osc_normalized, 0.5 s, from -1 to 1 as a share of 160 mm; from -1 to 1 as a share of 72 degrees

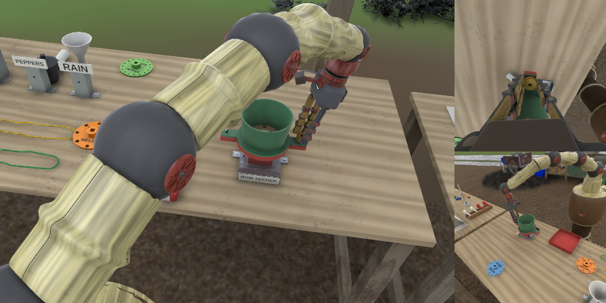R 673 -438 118, -3 20 -98, -100 -8 1, 30. Camera -123 -202 829, 71 -3 -71, 2 -100 5

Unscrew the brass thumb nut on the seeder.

[0.004, -0.002, 0.003, 0.005, 0.003, 0.292, 0.31]
